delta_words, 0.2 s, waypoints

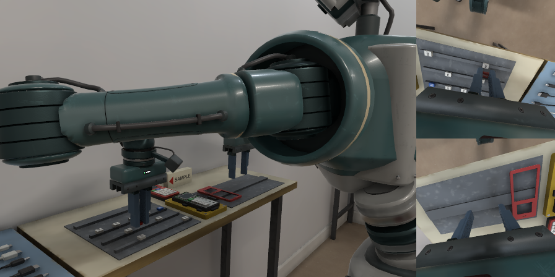R 102 283 1009, 0 100 0, -64 0 -77, 55. L -136 289 652, 0 100 0, -64 0 -77, 14. Base. Camera 341, 0 17 99, 100 -2 0

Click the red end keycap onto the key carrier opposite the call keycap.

R right 0 L right 28 up 1 away 49 tipaway 0 close 4 B500500500
